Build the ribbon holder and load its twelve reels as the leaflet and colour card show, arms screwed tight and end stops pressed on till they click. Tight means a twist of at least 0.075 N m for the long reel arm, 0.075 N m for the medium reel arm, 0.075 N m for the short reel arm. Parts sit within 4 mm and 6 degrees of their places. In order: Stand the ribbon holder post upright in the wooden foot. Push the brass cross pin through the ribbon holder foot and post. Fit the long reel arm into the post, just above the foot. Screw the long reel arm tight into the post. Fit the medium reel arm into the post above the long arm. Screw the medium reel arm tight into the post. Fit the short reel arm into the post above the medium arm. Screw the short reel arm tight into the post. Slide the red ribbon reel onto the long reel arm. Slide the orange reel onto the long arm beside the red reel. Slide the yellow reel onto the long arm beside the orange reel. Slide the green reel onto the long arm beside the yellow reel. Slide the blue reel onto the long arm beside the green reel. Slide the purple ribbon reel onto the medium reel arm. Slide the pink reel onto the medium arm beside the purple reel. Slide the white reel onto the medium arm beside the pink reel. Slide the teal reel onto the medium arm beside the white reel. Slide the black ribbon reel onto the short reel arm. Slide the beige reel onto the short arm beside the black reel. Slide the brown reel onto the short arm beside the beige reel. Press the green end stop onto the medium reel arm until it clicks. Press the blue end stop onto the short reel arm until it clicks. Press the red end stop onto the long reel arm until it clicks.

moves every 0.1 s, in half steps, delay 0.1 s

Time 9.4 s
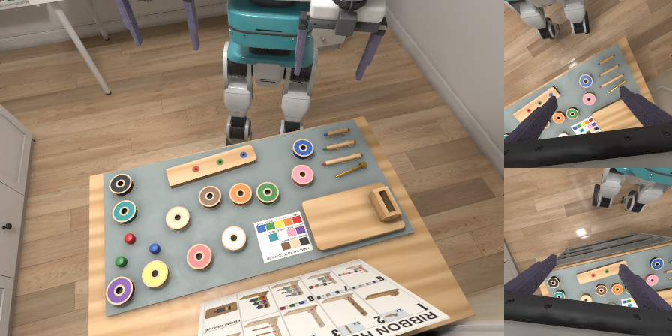C561 R451620399500600500599500489128e402557455 L545625380500600500599500489128e613570408

hold
B502500494
B508500480
B515500463
R497502497 L497502497 B521499449
R496502500 L497502497 B523498441
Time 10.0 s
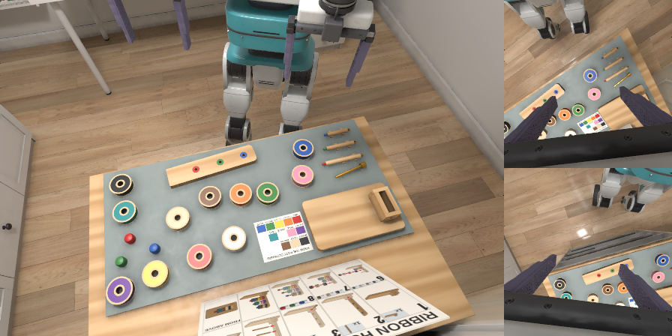C561 R442620400500600500598500479128e398557461 L534625372500600500598500479128e604570394

B523499442
B519499450
B514499465
B506500484
R504498498 L503498503 B502500502
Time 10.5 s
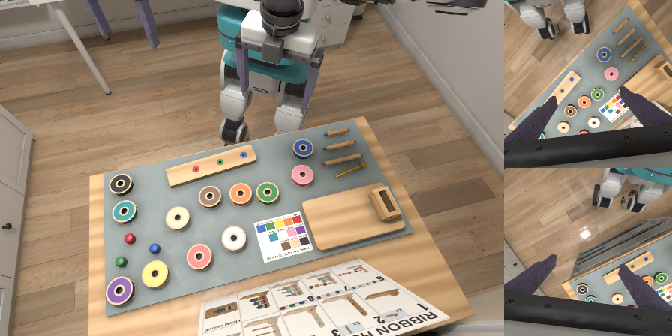C561 R427620404500600500593500464128e394557472 L513625362500600500593500464128e586570372

L505498502 B502500517
R502500499 B505500530
R498502496 B509501542
B511501552
R504500498 L504500498 B513501561
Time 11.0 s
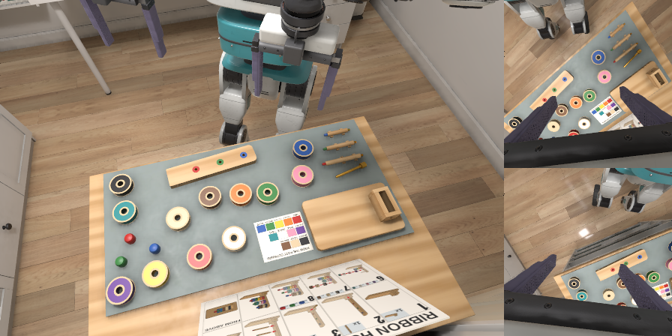C561 R437620388500600500598500478128e394557453 L529625359500600500598500478128e598570379

B514500568
B515500573
B515501575
B515502574
B515501571
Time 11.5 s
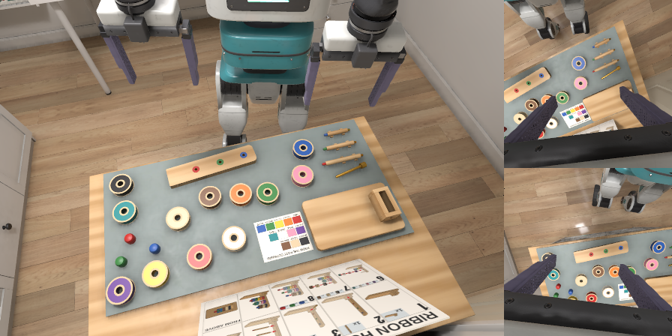C561 R462620362500600500600500506128e402557413 L558625359500600500600500506128e618570398

B514501567
L498500501 B512501560
B510500550
B508500539
B505500527
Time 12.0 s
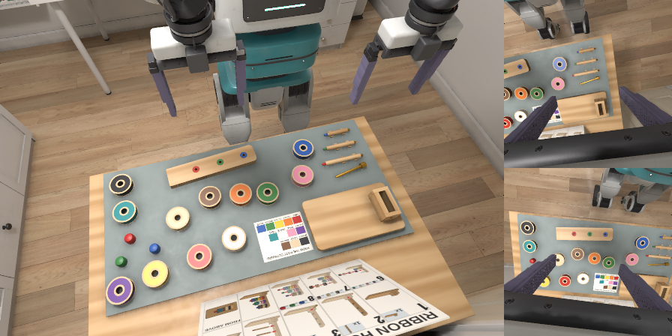C561 R482620349500600500597500524128e415556385 L576625364500600500597500524128e630570415

L497500499 B503500513
R496500502 L497500499
hold
hold
hold
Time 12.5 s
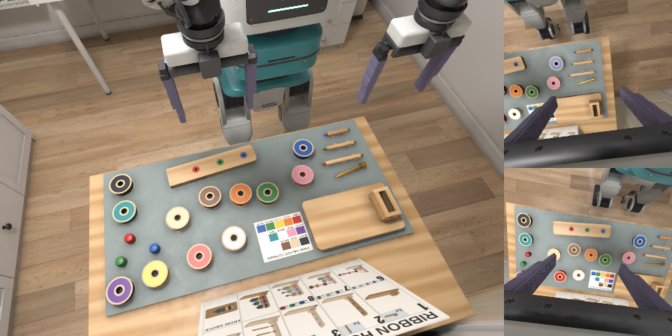C561 R483620348500600500597500526128e417557382 L578625365500600500597500526128e631570417

hold
hold
hold
R500504500 L500504500
R500518500e500518500 L500518500e500518500
R500534500e500536500 L500534500e500536500
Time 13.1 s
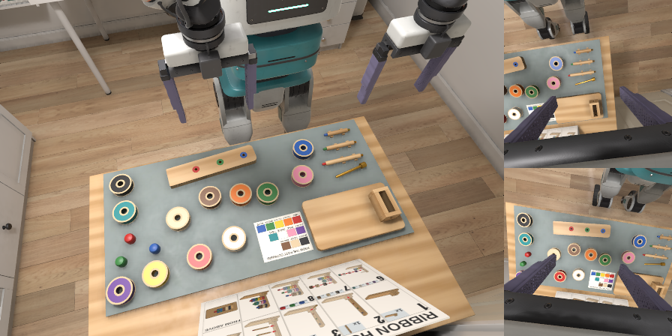C561 R484622348500600500597500526128e417558382 L578626365500600500597500526128e631571417

R500546500e500544500 L500546500e500546500
R500552500e499544498 L500552500e502546499
R500548500e499542498 L500548500e502544499
R500542500e500540500 L500542500e500540500
R500538500e500540500 L500538500e500540500
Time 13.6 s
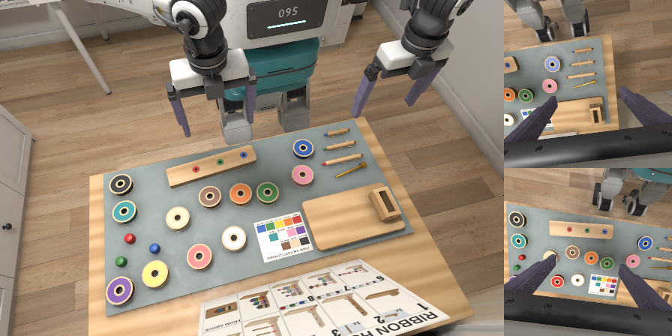C561 R484634348500600500597500526128e416570382 L578639365500600500597500526128e631584417

R500538500e500540500 L500538500e500540500
R500536500e500540500 L502536499e498538501
R500526500e502536504 L500526500e496534502
L500512500
hold
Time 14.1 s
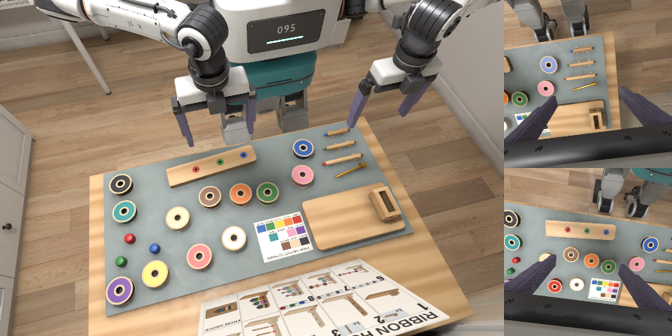C561 R484642348500600500597500526128e417579382 L578647365500600500597500526128e631593417

R500500500
hold
hold
L500500500
R500500500500498500500
R500498500497496499500
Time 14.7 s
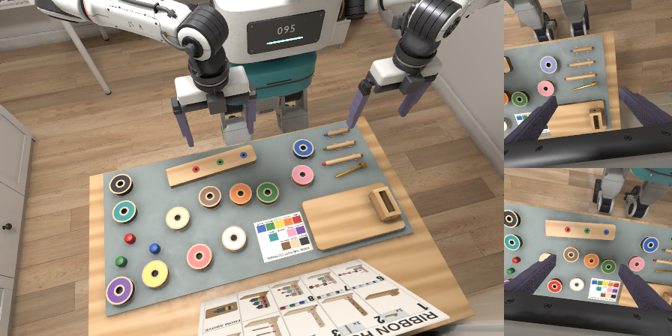C561 R484642348500600500596500527128e417579382 L578647365500600500597500526128e631592417

R499494503496492495500
R499490503493488494500
R499486503491484493500
R500484504490480491500e475504524
R498482505487474490500e471504528
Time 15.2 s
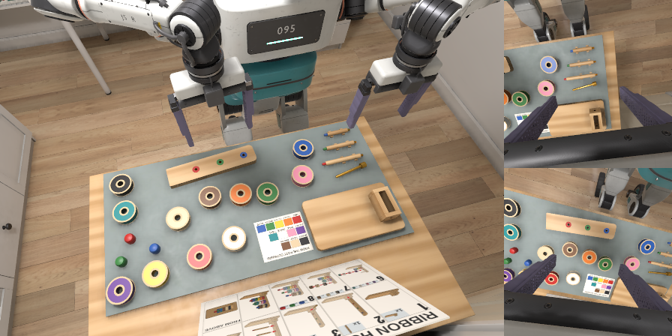C561 R483639349506600493592497539128e412580386 L578647365500600500597500526128e631592417

R498478505483472490500e465510530
R499474503477470488500e463516531
R499472498473468488500e461522532
R501470493469468489500e460524534
R503466486465468489500e462526534
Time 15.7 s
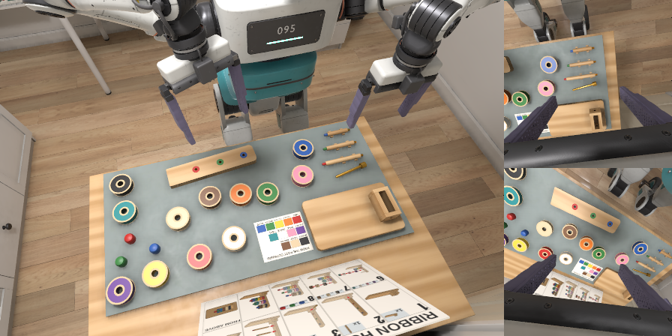C561 R483631348523593472575502567128e402585395 L578647365500600500597500526128e631592417

R504458474460472487500e462530534
R502448460453478487500e463532535
R499438446449482487500e467534534
R494422431444488485500e470536530
R488406420441496484500e472536527
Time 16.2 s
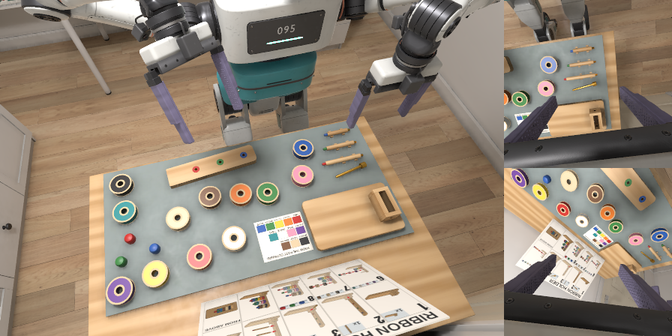C561 R483613334541567438564527572128e392594404 L578647365500600500597500526128e631592417

R478394414438500483500e475536524
R470384415436502484500e477536523
R461378425435504484500e480538519
R459376439434504489500e481538517
R459374455433502492500e485538511
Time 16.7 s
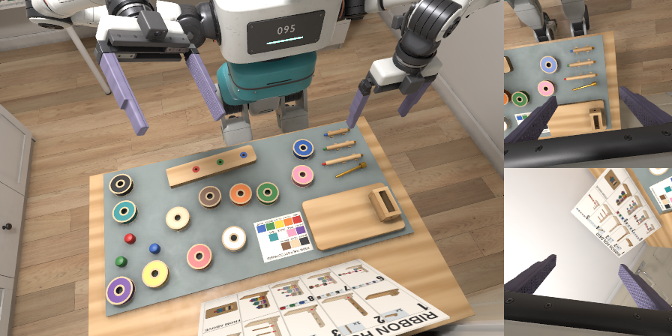C561 R474581314546515412569556546128e387603409 L578647365500600500597500526128e631592417

R461378471433500496500e486540508
R467386490434498502500e488540503
R477398508433496507500e490542498
R491412524434494513500e492544492
R507428536434490519500e496542486
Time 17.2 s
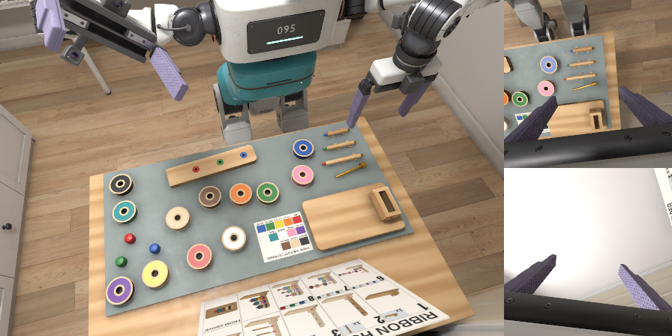C561 R468555314550469419565576511128e384613410 L578647365500600500597500526128e631592417

R522446547437488525500e497540484
R540468559437488531500e499538478
R558490569437486536500
R573510575437484542500
R586530583438484548500
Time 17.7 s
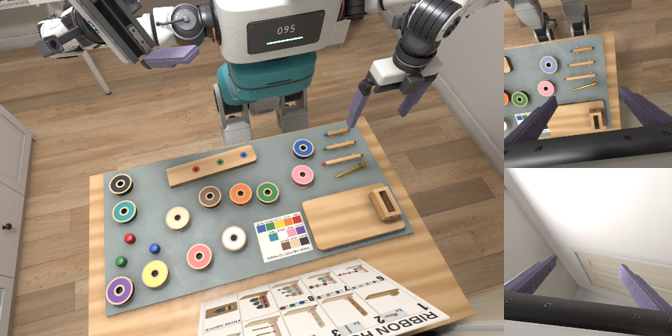C561 R480548331572449453539586468128e384623405 L578647365500600500597500526128e631592417

R592554587438484553500e509520470
R590574588437484557500e510512467 Le498498501
R586590583436484560500e514508466
R586612583430484569500e515500463 Le498498501
R570622562435488567500e514494468
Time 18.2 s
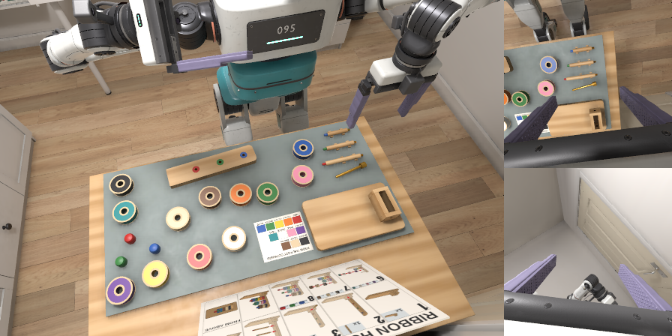C561 R504569354597480488504564424128e387625396 L578647365500600500597500526128e631592417

R550624540440492563500e515490470
R533626521441494565500e515484470 Le501506497
R516622502443496566500e516480471
R498614481445500565500e517476473
R484604463447502564500e515468478
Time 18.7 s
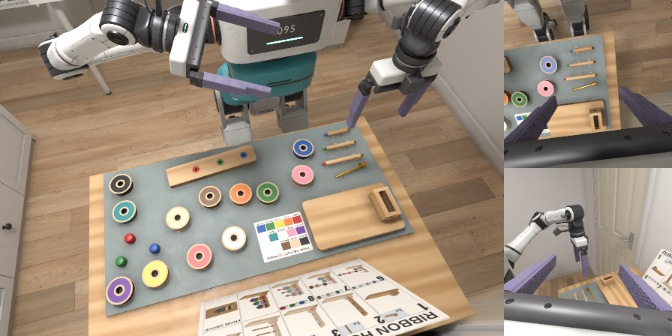C561 R511606356591539487484504401128e391621389 L578647365500600500597500526128e631592417

R469590452448506561500e514468483
R456572443452510560500e513468486
R446552434455514558500e513466486
R438532431456516556500e515462489
R432514431458518550500e513466494
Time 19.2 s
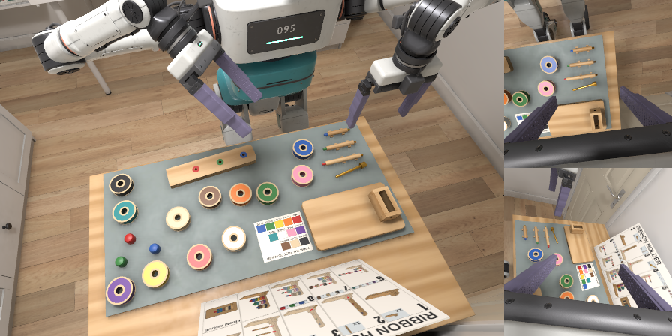C561 R499620341561567457485457411128e394612385 L578647365500600500597500526128e631592417

R427498436460520548500e511470495
R425486441462522544500e511466500
R427474446467522540500e511462504
R429464456470522537500e510468502
R432458464470522532500e510474502
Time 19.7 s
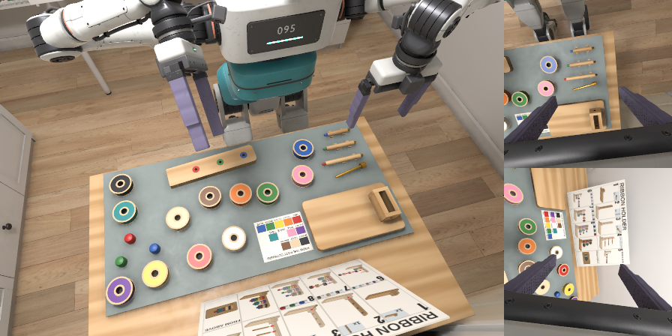C561 R477614325518563424495424435128e397604386 L578647365500600500597500526128e631592417

R438456472473522529500e507474506
R443456479476520525500e508474508
R450456484479520522500e504478505
R457460490482518519500e504480505
R463466494485514515500e503484507
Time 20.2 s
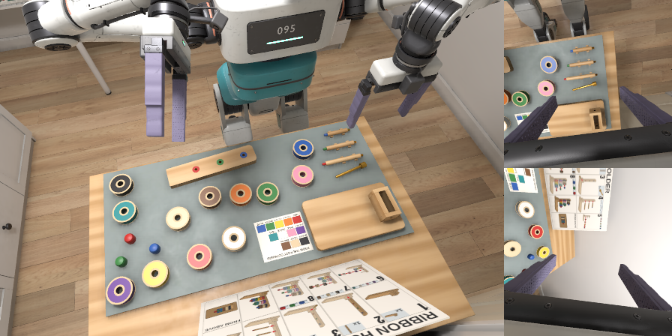C561 R464604320494549413502413451128e398598387 L578647365500600500597500526128e631592417

R469470498488512512500
R476476499491510508500
R484484498493506505500
R493490499497504503500
hold
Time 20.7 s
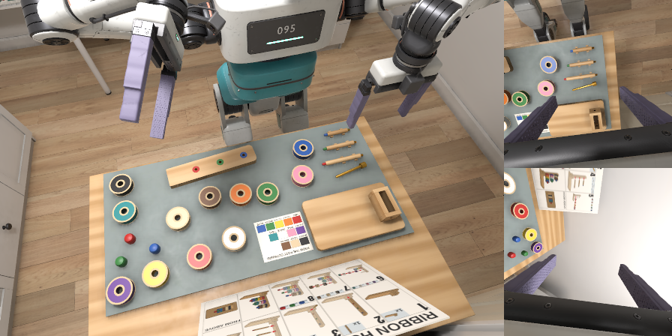C561 R458598320484541410506409458128e399596388 L578647365500600500597500526128e631592417

R500500500
hold
hold
R502522510507498501497 L507504491503486507500
R506548519516498506500 L517508478509470516500
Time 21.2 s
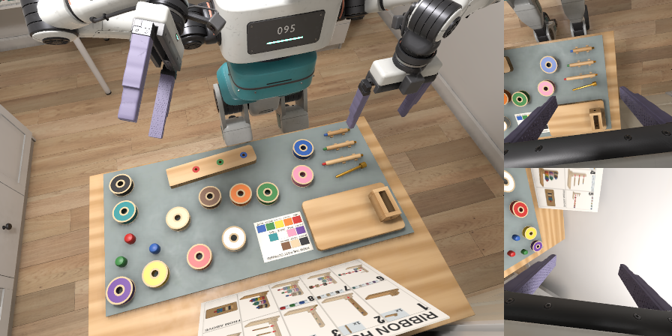C561 R458600321484543411506410456128e398596388 L579647364498600501595502530128e631593417

R510578528526498511490e505496496 L529512461515448526500
R512602538536498513482e509494492 L540516446521430534500
R512614547541496515500e513496486 L546518435524418542500
R512618549544496516492e517498478 L550518429523412544500
R513618551544496516500e521498473 L552516423524410546500
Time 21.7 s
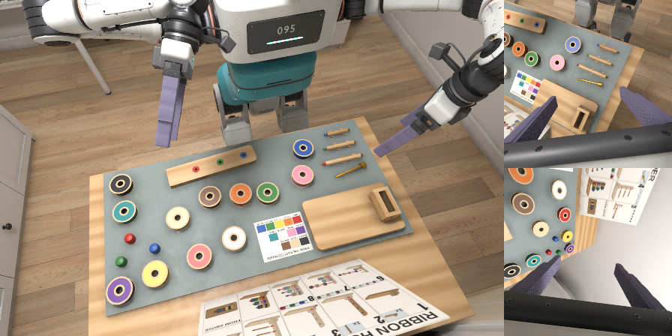C561 R461630333478569431519434428102e401595385 L591652347457590506545516588128e635603415

R513618551544496516493e523500468 L553516421526410545500
R511618552544496516500e528502464 L550514424524418540500
R511618552544496516492e533504460 L545510433519428535500
R512616554544496516500 L533508451513448525500
R512612554543496514493 L522504469507466517500
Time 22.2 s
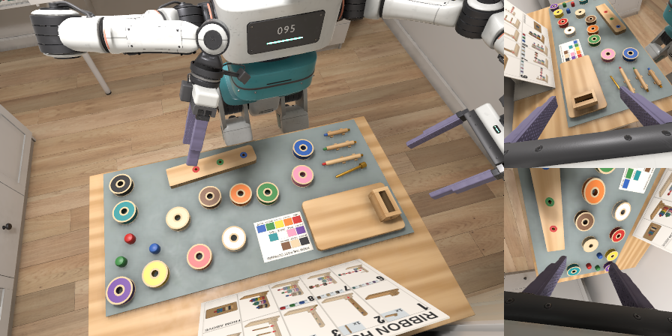C561 R465662347468587462530471409080e410596374 L602655330432572485479501598128e638613414

R509606551542496512500 L509502485503484507500
R509596546538496512500e540524457 L502500495
R506572534528496510500e534518468
R505546522518498506500
R503522512
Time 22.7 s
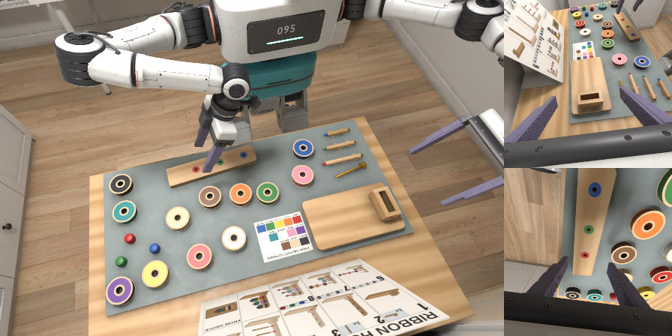C561 R466682357460590485533499406080e420602364 L603655328432571482474500597128e638614415

R502506504502500499497
hold
hold
hold
hold
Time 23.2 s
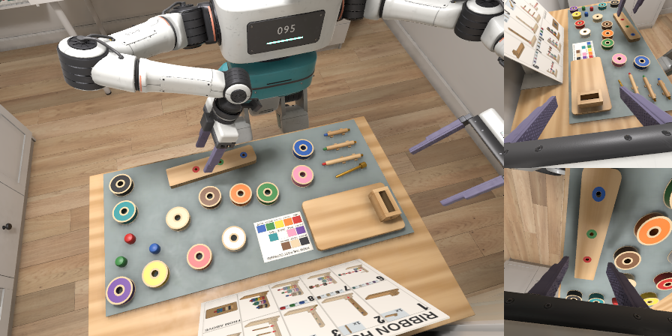C561 R466682357460591485533499406077e420602363 L603655329432571482475500597128e638614415

hold
R500518500
R500536500
R500550500
R500554500
R500544500502500499500
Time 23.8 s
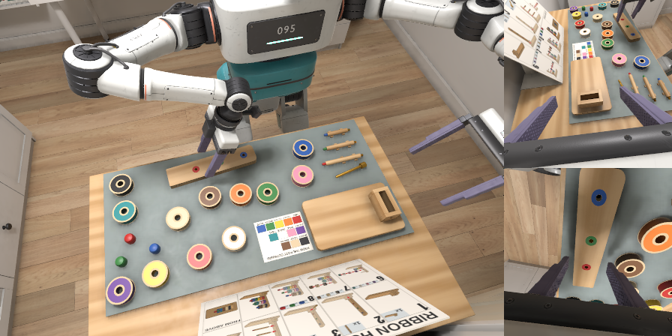C561 R466692357460591485533499406077e422607361 L603655329432571482475500597128e638614415

R501530502
R500516500
R500508500500500500460
R500504500500500500460
R500502500500500500460
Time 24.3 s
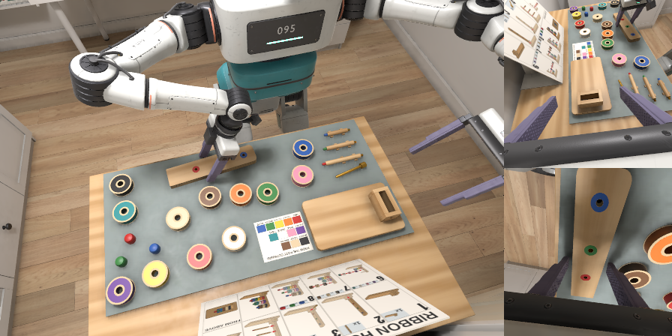C561 R466696357460591486533500406077e423610359 L603655329432571482475500597128e638614415

hold
R500500500500500500460
R500500500500500500490
R500500500500500500490
R500500500500500500490
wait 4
R502478499
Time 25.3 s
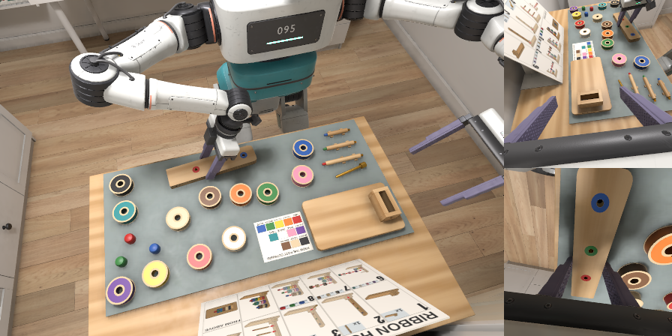C561 R466697357460591486533500406059e423610359 L603655329432571482475500597128e638614415

R508452499499500498500e496472511
R534432492503500488500e494462516
R565426485508500477500
R596440476510502467500
R616458472511502460500
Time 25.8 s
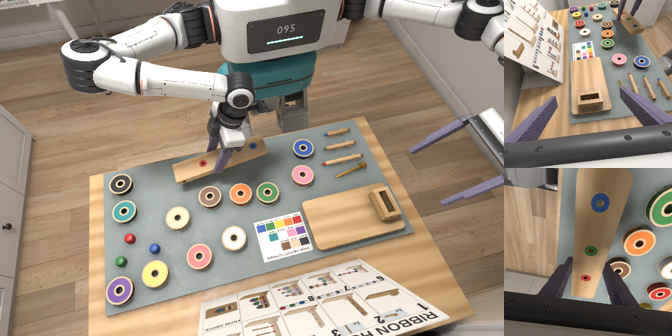C561 R480681354475596491533500406059e423603362 L603655329432571482475500597128e638614415

R626466468512502458500
R627464467513502455500e525504487
R628464469513502455500
R628462469512502456500
R626462470512502456500
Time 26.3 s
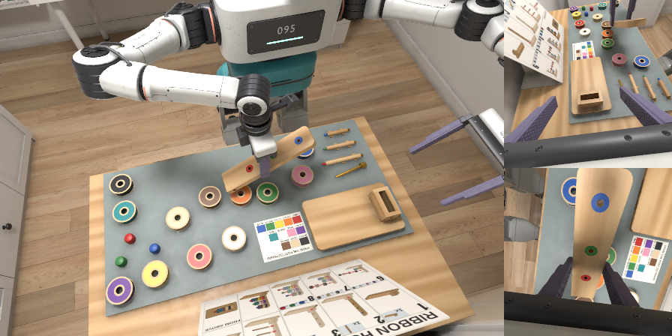C561 R514671345514599504531499405059e430605357 L603655329432571482475500597128e638614415

R628462469513502455500
R628460469513502455500
R626460468512502456500e544526481
R626458468511502454500e547528482
R626456468513504453500
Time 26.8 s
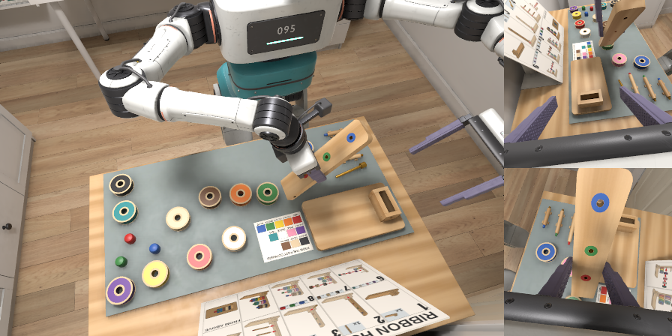C561 R548660337552584515529499404059e443612352 L603655329432571482475500597128e638614415

R626456468513504455500
R625456466513502455500
R623456467513502455500
R617458468512504458500
R597476474509504466500
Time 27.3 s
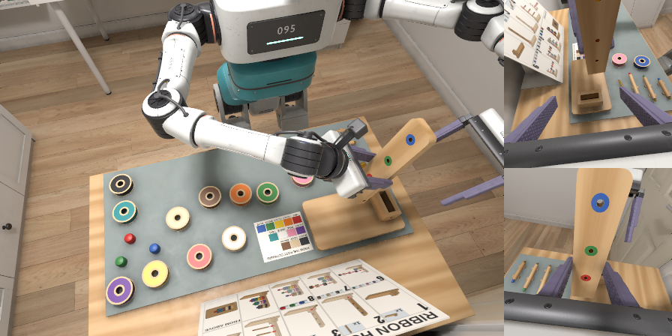C561 R581648328581554523528500404059e462625349 L603655328432571482475500597128e638614415

R570498481506504473500
R539520490504504483500
R515530496
R504522500
hold
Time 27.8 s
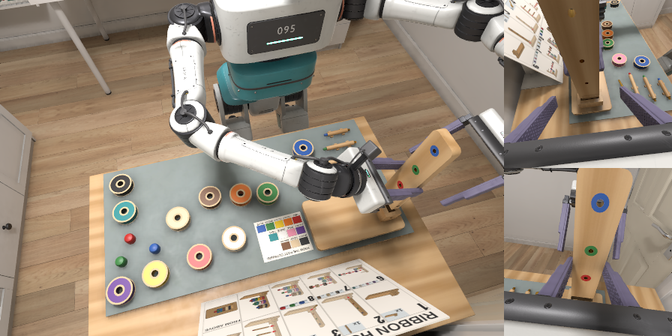C561 R591651325588542523525500403059e469633350 L603655328432571482475500597128e638614415

hold
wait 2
R500504500
R499508498502498499500
R497512499
R498510501
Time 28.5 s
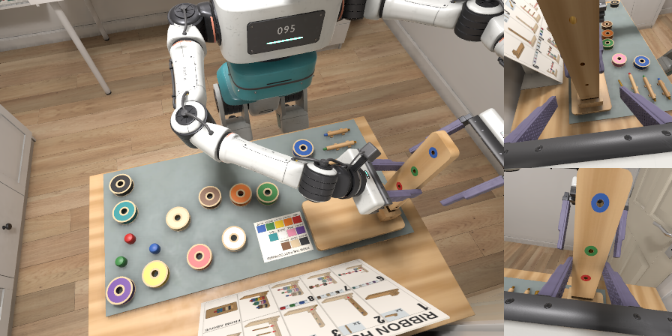C561 R591653325587542524526500404059e470634350 L603655328432571482475500597128e638614415

R500510500
R500510500
R500510500
R500510500
R500512500
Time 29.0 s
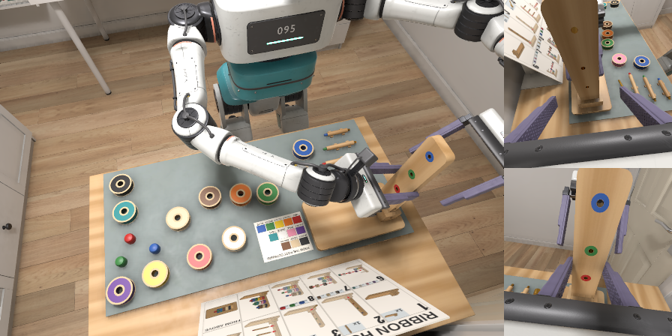C561 R591656325587542524526500404059e470636350 L603655328432571482475500597128e638614415

R500510500
R500510500
R498510501
R498510501
R500510500
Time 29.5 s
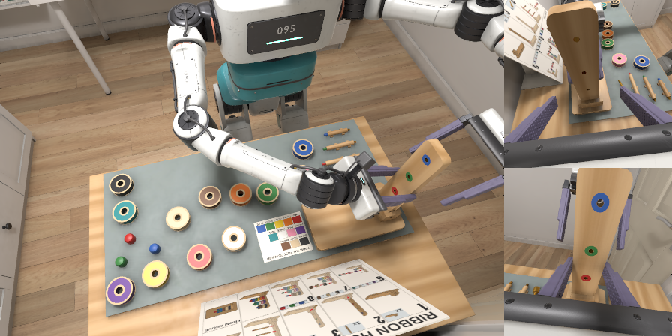C561 R591659325588542524526500403059e469638350 L603655328432571482475500597128e638614415

R500510500
R501510502
R498510501
R498510501
R500510500
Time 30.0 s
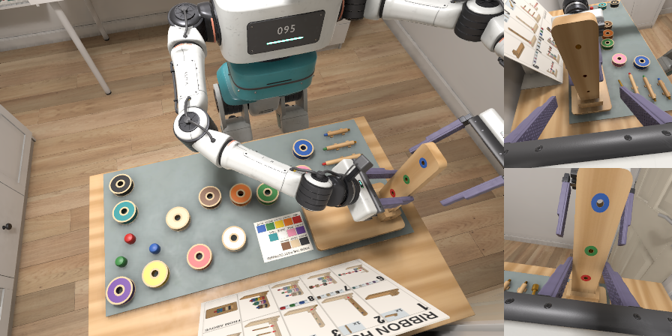C561 R591662325588542524526500404059e469640350 L603655328432571482475500597128e638614415

R500510500
R500510500
R500510500
hold
hold
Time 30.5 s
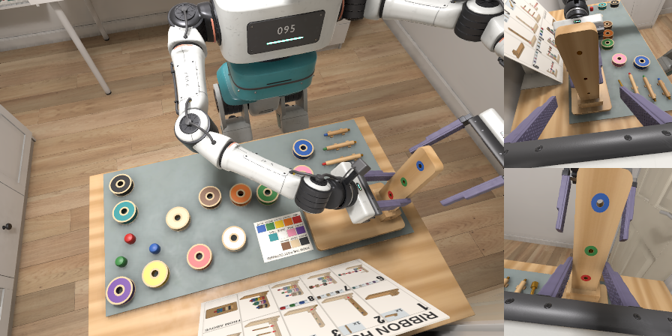C561 R591665325588542524526500404059e470641351 L603655329432571482475500597128e638614415

R500504500
hold
R500500500
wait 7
R500500500500500500516
hold
hold
hold
hold
hold
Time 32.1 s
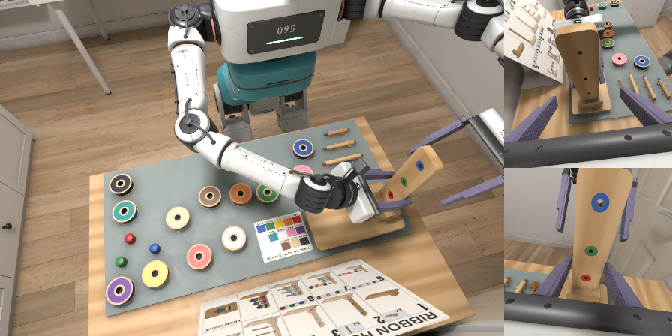C561 R591665325588542524526500404075e470641351 L603655329432571482475500597128e638614415

L500500500500500500488
R490496498 L495510509501498497500
R475492493500500500505 L487524525502496490461
R456484493 L478540544506494482500
R441478499500500500513 L468558562509490475463
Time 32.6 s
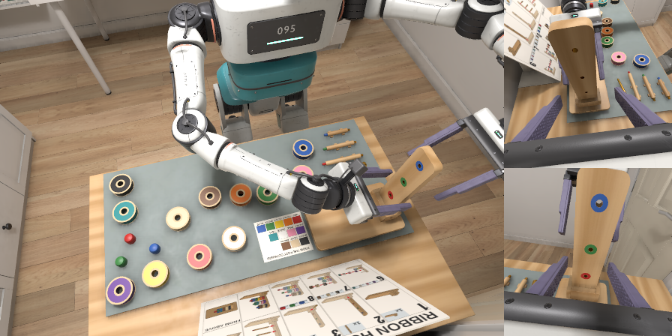C561 R587663324588542524526500404080e465640350 L601658332436575482473500596089e642613421

R432478509 L462570573511488469500
R434482524500498500506 L458574581512488467465
R446488527 L460574580514490468500e506478530
R462492523 L463570577513490470485e499478513
R478496514 L470554563511492476500
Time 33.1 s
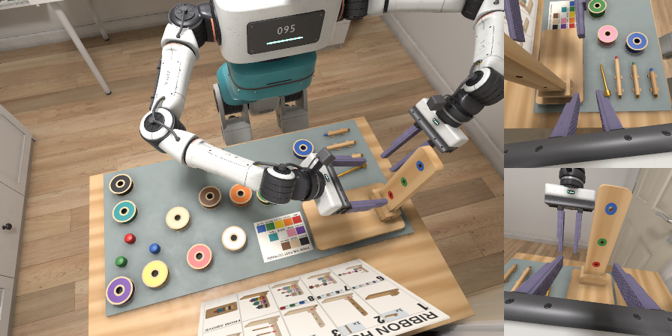C561 R570659329588542524526500403100e447640350 L590679354465593485461500592024e646609432

L478536544508494483500
R498502501 L488520523505498491500
R500502500500500500500 L495510509
L499502503
L501500502500500500500
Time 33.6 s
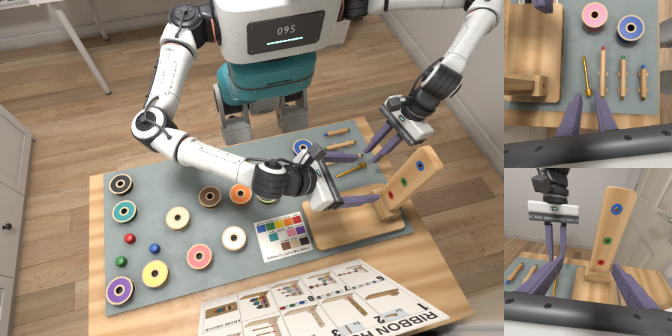C561 R569659330588542524526500404100e446640351 L587685361473596488459500591024e645608431

hold
hold
L499508498
L499524498
L500538500
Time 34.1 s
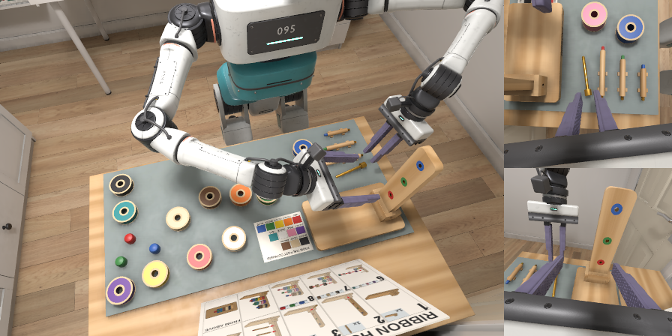C561 R569658330588542524526500404100e446640351 L587686360473596488459500591024e645609430

L502548499
L502544499
L500530500
L500516500
L500510500500500500476
